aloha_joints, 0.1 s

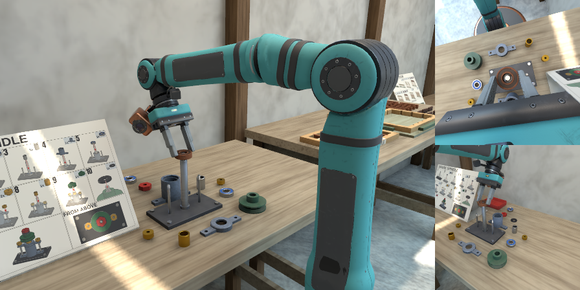R joints -14 -4 103 3 111 6, 486 120 183, -49 -7 -87, -14 99 0, 46. Base. Camera -325 541 489, 80 -52 -31, -55 -84 0
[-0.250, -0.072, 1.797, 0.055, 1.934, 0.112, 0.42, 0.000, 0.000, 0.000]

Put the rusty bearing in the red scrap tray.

[-0.255, -0.076, 1.714, 0.066, 1.955, 0.154, 0.33, 0.000, 0.000, 0.000]
